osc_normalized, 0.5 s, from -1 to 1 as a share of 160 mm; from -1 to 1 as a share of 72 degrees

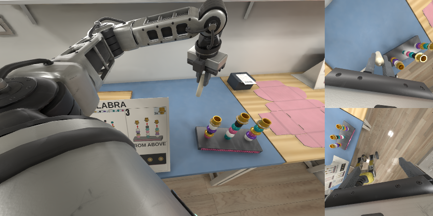R 346 -312 523, 0 0 -100, 0 -100 0, 110. L 477 208 254, 26 -1 -97, -5 -100 0, 20. Base. Head 44 48. Camera 97 55 515, 48 47 -74, 70 -72 0

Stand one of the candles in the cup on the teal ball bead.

[0.000, 0.000, 0.000, 0.000, 0.000, 0.000, -1.00, 0.128, -0.741, 0.149, 0.002, 0.001, -0.031, 0.83, 0.000, 0.000, 0.000, 0.000, 0.000]
